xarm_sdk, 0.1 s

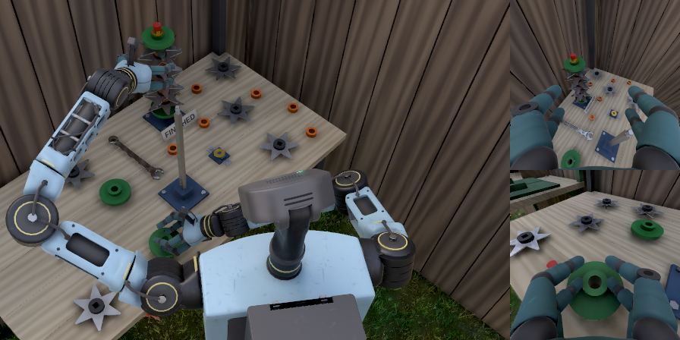R 378 238 67, 20 84 -50, 97 -24 0, 28, tips 19 -22 131, 19 22 131, -19 25 132, -19 -25 132. L 604 232 466, 79 -37 -50, -42 -91 0, 92, tips 19 54 131, 19 -54 131, -19 -54 131, -19 54 131. Base. Camera -456 191 1429, 60 -14 -79, -15 -99 5
right.set_servo_cartesian([377.8, 238.2, 67.1, -179.5, -59.9, 75.8])
right.set_gripper_position(210)
right.move_thumb(18.6, -22.0, 131.1)
right.move_index(18.6, 21.7, 131.1)
right.move_middle(-18.6, 24.5, 131.9)
right.move_ring(-18.6, -24.7, 131.7)
left.set_servo_cartesian([604.4, 232.4, 466.4, -179.9, -60.0, -25.0])
left.set_gripper_position(698)
left.move_thumb(18.6, 53.6, 131.3)
left.move_index(18.6, -54.3, 131.4)
left.move_middle(-18.6, -54.2, 131.4)
left.move_ring(-18.6, 54.3, 131.4)
base.move(0.0, 0.0, 0.0)

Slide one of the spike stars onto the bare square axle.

right.set_servo_cartesian([383.2, 226.5, 114.2, -179.6, -59.9, 73.1])
right.set_gripper_position(214)
right.move_thumb(18.6, -22.1, 131.4)
right.move_middle(-18.6, 16.5, 129.9)
right.move_ring(-18.6, -15.6, 129.0)
left.set_servo_cartesian([610.1, 273.2, 420.2, -180.2, -59.9, -21.6])
left.set_gripper_position(543)
left.move_thumb(18.6, 42.3, 131.3)
left.move_index(18.6, -43.1, 131.4)
left.move_middle(-18.6, -43.1, 131.4)
left.move_ring(-18.6, 43.2, 131.4)
base.move(0.0, -0.1, 0.0)
